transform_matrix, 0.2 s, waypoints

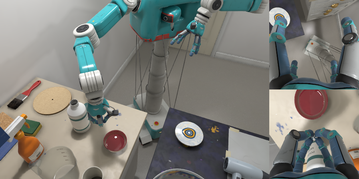R 511 -583 133, 7 2 -100, -20 -98 -3, 11, tips 0 -12 123, 12 0 123, 0 13 123, -12 0 123. L 363 -108 285, 5 -45 -89, -25 -87 42, 126, tips 0 73 123, 73 0 123, 0 -73 123, -73 0 123. Camera 953 -634 760, -64 29 -72, 40 92 2
right matrix: 0.976 -0.205 0.074 0.511 -0.206 -0.978 0.017 -0.583 0.069 -0.032 -0.997 0.133; gripper: 0.011; thumb: 0.000 -0.012 0.123; index: 0.012 0.000 0.123; middle: 0.000 0.013 0.123; ring: -0.012 0.000 0.123
left matrix: 0.966 -0.251 0.055 0.363 -0.202 -0.872 -0.446 -0.108 0.160 0.420 -0.893 0.285; gripper: 0.126; thumb: 0.000 0.073 0.123; index: 0.073 0.000 0.123; middle: 0.000 -0.073 0.123; ring: -0.073 0.000 0.123

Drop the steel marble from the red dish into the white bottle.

right matrix: 0.963 0.268 0.026 0.462 0.267 -0.963 0.011 -0.622 0.028 -0.004 -1.000 0.203; gripper: 0.000; thumb: 0.000 -0.002 0.117; index: -0.002 0.000 0.115; middle: 0.000 -0.003 0.114; ring: 0.002 0.000 0.114
left matrix: 0.893 -0.441 0.091 0.373 -0.244 -0.644 -0.725 -0.139 0.379 0.625 -0.683 0.229
